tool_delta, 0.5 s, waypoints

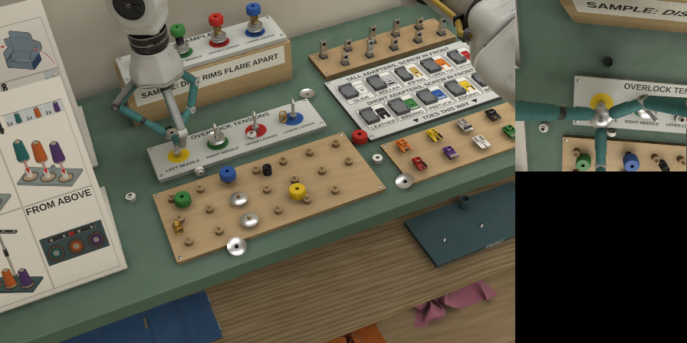R -208 702 796, 0 100 0, 100 0 -7, 22, tips 0 -16 166, 16 9 167, -16 9 167. Base. Camera 732, -6 70 71, 100 9 0

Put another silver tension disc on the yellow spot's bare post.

R499500506500501500485t500502499i496498498m505498498 B500500500
